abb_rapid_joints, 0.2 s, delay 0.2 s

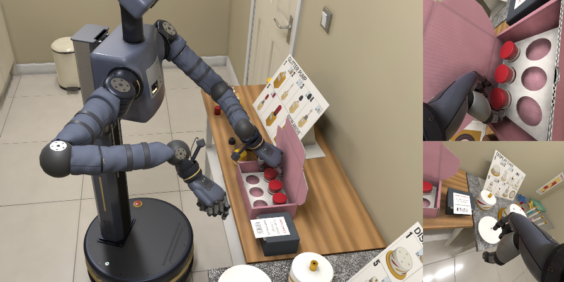R joints 65 96 -72 129 53 -59 60, 441 -420 202, 5 -2 -100, 96 -26 5, 38, tips 15 10 124, 14 83 125, 7 44 74, -10 40 66, -21 39 60. L joints 50 2 -66 81 7 -85 38, 583 -40 64, 12 32 -94, -94 33 0, 39, tips 15 -10 125, 15 -83 125, 6 -44 73, -10 -42 63, -22 -40 57. Torso joints 718. Base. Camera 610 -1308 1187, -16 77 -62, 97 23 4
T_ROB_R: MoveAbsJ [64.6,96.1,-71.7,128.7,53.4,-58.8,60.0], vmax, fine, tool0;
T_ROB_R: g_MoveTo 38.5;
T_ROB_R: Set_thumb [14.9,10.0,124.2];
T_ROB_R: Set_index [14.5,83.3,125.2];
T_ROB_R: Set_middle [6.6,43.6,74.2];
T_ROB_R: Set_ring [-9.7,40.2,65.9];
T_ROB_R: Set_little [-21.4,38.7,59.9];
T_ROB_L: MoveAbsJ [49.6,2.3,-66.3,81.1,7.1,-85.3,37.8], vmax, fine, tool0;
T_ROB_L: g_MoveTo 38.8;
T_ROB_L: Set_thumb [15.2,-9.7,124.5];
T_ROB_L: Set_index [14.7,-83.2,125.4];
T_ROB_L: Set_middle [6.5,-43.9,72.9];
T_ROB_L: Set_ring [-9.9,-41.8,62.8];
T_ROB_L: Set_little [-21.9,-40.2,56.8];
Set_torso [717.5];
Set_base [0.0,0.0,0.0];

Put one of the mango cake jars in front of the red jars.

T_ROB_R: MoveAbsJ [64.6,96.0,-71.7,128.8,53.4,-59.0,60.1], vmax, fine, tool0;
T_ROB_R: g_MoveTo 38.0;
T_ROB_R: Set_thumb [15.4,9.9,124.3];
T_ROB_R: Set_index [14.3,83.3,125.2];
T_ROB_R: Set_middle [6.6,43.7,74.3];
T_ROB_R: Set_ring [-9.8,40.2,65.8];
T_ROB_R: Set_little [-21.2,38.7,59.9];
T_ROB_L: MoveAbsJ [49.2,6.0,-63.1,91.6,10.1,-91.2,37.0], vmax, fine, tool0;
T_ROB_L: g_MoveTo 43.5;
T_ROB_L: Set_thumb [15.2,-6.5,124.5];
T_ROB_L: Set_index [14.8,-87.2,125.4];
T_ROB_L: Set_middle [6.5,-44.1,73.0];
T_ROB_L: Set_ring [-9.9,-40.8,64.9];
T_ROB_L: Set_little [-21.8,-39.9,58.6];
Set_base [-0.1,0.0,0.0];
